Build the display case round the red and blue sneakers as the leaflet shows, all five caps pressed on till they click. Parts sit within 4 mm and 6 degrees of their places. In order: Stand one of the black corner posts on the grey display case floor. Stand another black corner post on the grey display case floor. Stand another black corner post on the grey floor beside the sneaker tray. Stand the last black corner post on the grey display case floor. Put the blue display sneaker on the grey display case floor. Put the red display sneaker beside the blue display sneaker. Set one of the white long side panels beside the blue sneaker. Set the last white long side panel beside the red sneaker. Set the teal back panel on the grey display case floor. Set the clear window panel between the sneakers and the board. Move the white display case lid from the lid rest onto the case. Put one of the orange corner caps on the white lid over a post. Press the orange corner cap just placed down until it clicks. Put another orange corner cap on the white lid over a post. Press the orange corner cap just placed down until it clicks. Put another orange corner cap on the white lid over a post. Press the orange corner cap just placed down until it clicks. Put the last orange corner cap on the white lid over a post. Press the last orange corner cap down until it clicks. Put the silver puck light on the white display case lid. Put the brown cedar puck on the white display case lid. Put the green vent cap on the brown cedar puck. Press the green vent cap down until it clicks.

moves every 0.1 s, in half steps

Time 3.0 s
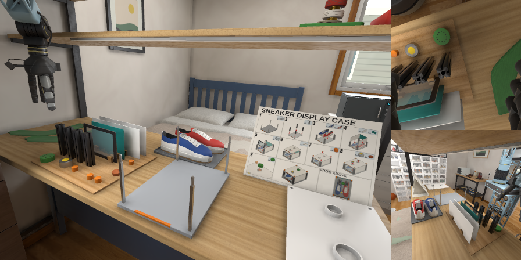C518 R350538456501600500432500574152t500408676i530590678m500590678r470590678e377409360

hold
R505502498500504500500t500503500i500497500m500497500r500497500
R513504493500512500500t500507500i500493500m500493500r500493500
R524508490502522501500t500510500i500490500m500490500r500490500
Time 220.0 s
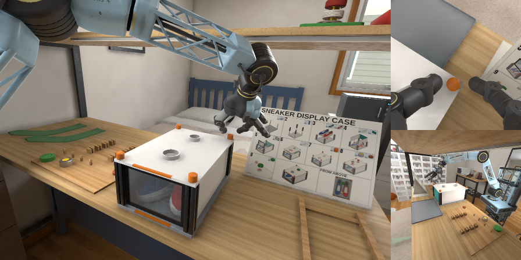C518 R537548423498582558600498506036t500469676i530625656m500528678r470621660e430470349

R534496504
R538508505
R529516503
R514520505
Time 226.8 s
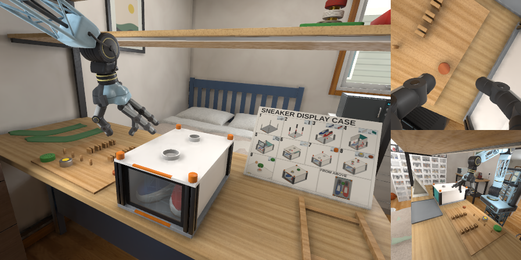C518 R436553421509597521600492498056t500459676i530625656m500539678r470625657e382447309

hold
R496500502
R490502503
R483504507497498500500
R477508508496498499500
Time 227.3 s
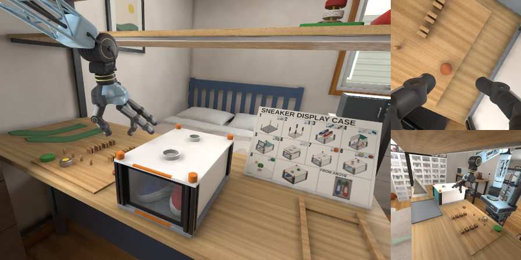C518 R434554421508598520600492498056t500459676i530625656m500539678r470625657e382447309

R473508510494498501500
R500500500500500500500
hold
hold
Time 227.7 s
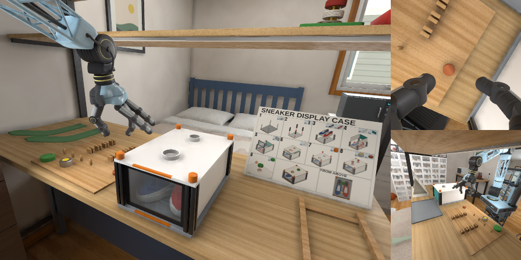C518 R433554422508598519600492499056t500459676i530625656m500539678r470625657e382447310

hold
hold
hold
R501500498
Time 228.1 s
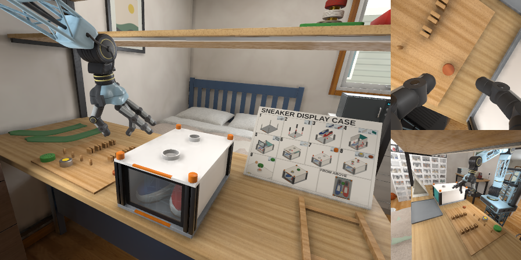C518 R433554422508598519600492499056t500459676i530625656m500539678r470625657e382447310

R504500498 B500500502
B500500504
R504500498500502500500 B500500507
R507500497 B500500509
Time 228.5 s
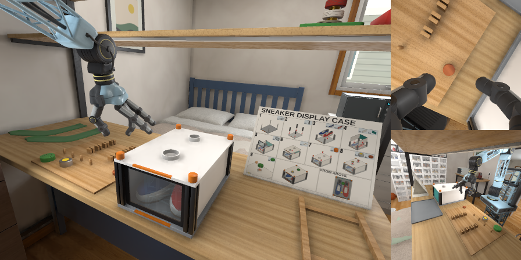C518 R432554422508598519600492499056t500459676i530625656m500539678r470625657e381447310

R512498494500502500500 B500500511
R515498493500504500500 B500500513
R519500491500504500500 B500500515
R523500490500504500500 B500500517
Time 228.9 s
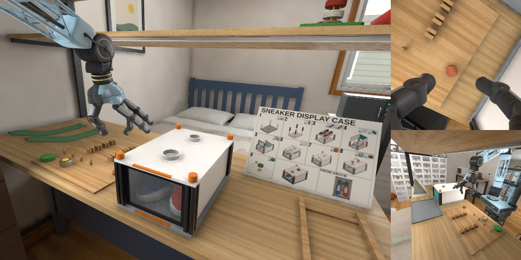C518 R430554423508598519600492500056t500459676i530625656m500539678r470625657e381447310

R527500488500506500500 B500500518
R530500485500506500500 B500500520
R533500485500506500500 B500500521
R537500484500508500500 B500500522
